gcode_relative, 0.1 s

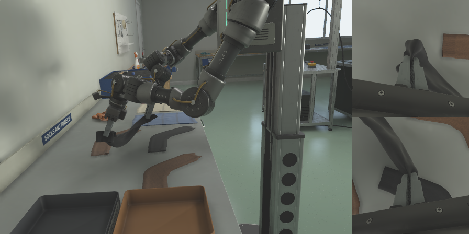R 476 -107 961, 36 23 -90, 52 -85 -1, 4. L 617 115 962, 42 0 -91, -1 -100 0, 4. Base. Camera 338 1214 1321, 0 -96 -27, -100 1 -5

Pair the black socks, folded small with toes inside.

T1 G91 G1 X-4.8 Y-11.8 Z-0.5 A0.0 B0.0 C0.0 S0.0
T2 G91 G1 X-6.0 Y-12.7 Z0.1 A-0.4 B-0.5 C0.6 S0.2
